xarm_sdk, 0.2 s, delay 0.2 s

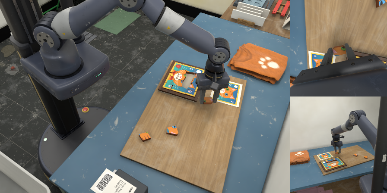R 610 276 65, 9 -7 -99, -67 -74 -1, 41. Base. Camera 844 -360 798, -44 49 -75, 75 67 0
arm.set_servo_cartesian([610.3, 276.3, 64.7, -179.6, -6.3, -42.4])
arm.set_gripper_position(319)
base.move(0.0, 0.0, 0.0)

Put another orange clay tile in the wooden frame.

arm.set_servo_cartesian([529.8, 329.2, 64.6, -180.0, -5.9, -52.7])
arm.set_gripper_position(290)
base.move(-0.2, 0.0, 0.0)
